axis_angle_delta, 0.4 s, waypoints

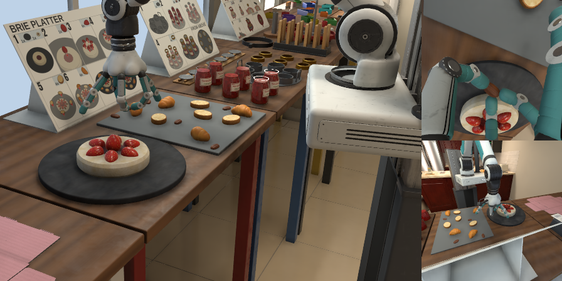R 600 -71 947, -7 8 -99, -68 73 11, 22, tips 0 -20 132, 103 -34 137, 11 15 133, -11 15 133, -103 -33 137. Camera 211 1123 1413, 13 -91 -40, -99 -16 4

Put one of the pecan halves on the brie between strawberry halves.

position: 2.1 8.6 1.4; rotation: 0.54 0.65 -0.53 6.5; gripper: 2.0; thumb: 0.0 0.1 -0.1; index: 0.1 0.0 0.0; middle: -0.1 0.0 0.0; ring: 0.1 -0.1 0.0; little: 0.0 0.0 0.0
